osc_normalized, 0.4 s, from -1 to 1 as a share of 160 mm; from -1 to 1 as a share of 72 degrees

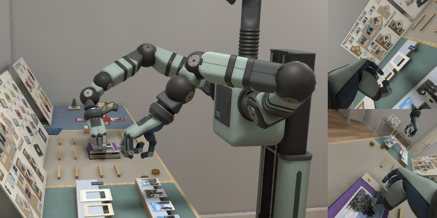R 507 -108 26, -17 0 -99, 0 100 0, 18, tips 14 18 91, 14 60 92, 6 37 62, -8 34 55. L 469 331 134, 1 -1 -100, -100 0 -1, 9, tips 15 -24 91, 15 -55 92, 5 -37 62, -8 -34 55. Base. Camera 648 1364 469, -22 -96 -19, -97 22 3

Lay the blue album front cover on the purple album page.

[-0.004, -0.001, 0.223, 0.000, 0.000, 0.000, 0.55, 0.000, 0.000, 0.000, 0.000, 0.000, 0.000, 0.000, 0.000, 0.000, 0.000, 0.000, 0.000, 0.000, 0.000, 0.000, 0.000, 0.000, 0.000, 0.78, 0.000, 0.000, 0.000, 0.000, 0.000, 0.000, 0.000, 0.000, 0.000, 0.000, 0.000, 0.000, 0.000, 0.000, 0.000]
